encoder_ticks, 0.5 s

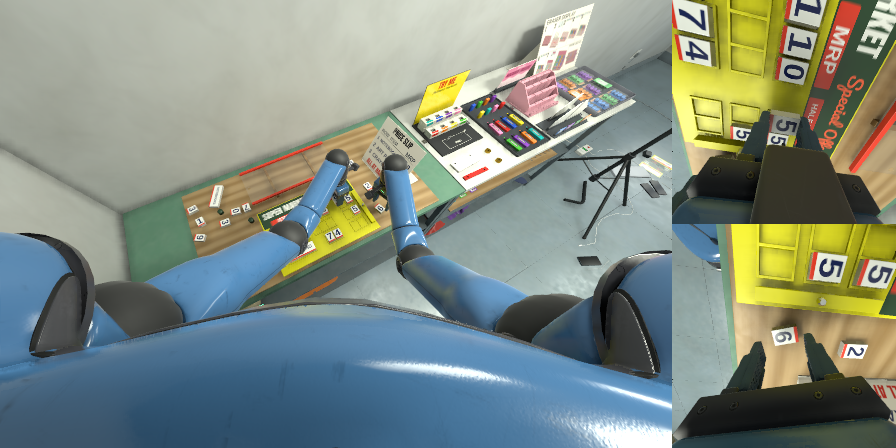R joints -5 24 72 0 -96 48, 582 -171 886, 1 0 -100, 69 73 0, 54. L joints -22 35 54 0 -90 142, 597 12 887, 0 0 -100, 86 51 0, 39. Torso joints 762. Base. Camera 93 1 1667, 44 1 -90, 3 -100 0
1990,2324,2871,2046,954,2599,54,1803,2447,2666,2046,1028,3669,39,762,0,0,2048

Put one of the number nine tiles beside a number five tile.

1990,2324,2870,2047,954,2599,54,1788,2502,2538,2049,1103,3677,30,762,0,0,2048
